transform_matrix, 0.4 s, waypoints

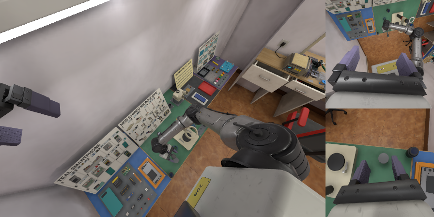R 184 -136 117, -71 -19 -67, -29 96 4, 56. L 460 83 753, -16 -22 -96, -26 -93 26, 94. Base. Camera 203 -46 971, 31 -34 -89, -74 -68 0
right matrix: -0.637 -0.290 -0.714 0.184 -0.221 0.956 -0.191 -0.136 0.738 0.035 -0.673 0.117; gripper: 0.056
left matrix: 0.951 -0.263 -0.164 0.460 -0.296 -0.929 -0.224 0.083 -0.094 0.261 -0.961 0.753; gripper: 0.094
base: 0.000 0.000 0.000

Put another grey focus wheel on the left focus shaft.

right matrix: -0.663 -0.288 -0.691 0.166 -0.199 0.958 -0.208 -0.131 0.722 -0.001 -0.692 0.061
left matrix: 0.951 -0.263 -0.164 0.460 -0.296 -0.929 -0.224 0.083 -0.093 0.262 -0.961 0.753
